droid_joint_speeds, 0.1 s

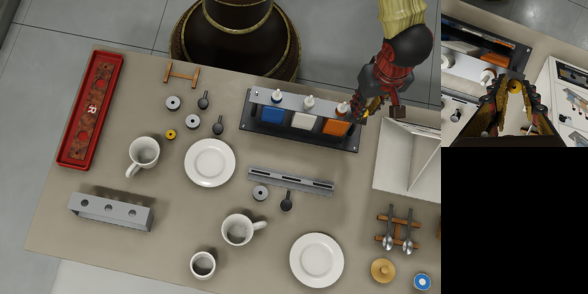R joints -59 32 26 73 0 49 -166, 383 578 154, 0 0 -100, -70 71 0, 23. Torso joints 255. Camera 965 582 1221, -29 -19 -94, -57 82 0

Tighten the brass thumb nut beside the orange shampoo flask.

[0.00, 0.01, 0.00, -0.01, 0.00, 0.00, 0.00, 0.87, 0.000]
